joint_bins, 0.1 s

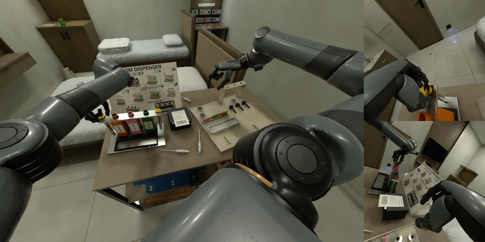R joints 107 132 -109 102 147 -60 -52, 432 -501 242, 16 30 -94, 82 48 29, 19, tips 17 22 124, 26 72 125, 6 44 75, -13 40 67. L joints 96 2 -88 37 82 -111 141, 654 3 161, 0 1 -100, 4 -100 -1, 31, tips 17 -23 123, 26 -71 125, 6 -71 125, -13 -40 66. Torso joints 610. Base. Head -38 48. Camera 112 -48 564, 53 -41 -74, -61 -79 0

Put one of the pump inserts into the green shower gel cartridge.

128 128 128 128 128 128 128 51 128 128 128 128 128 128 128 128 128 128 128 128 128 132 129 135 128 128 130 69 128 125 129 127 132 128 128 132 128 128 128 128 128 128 128 128 128 128
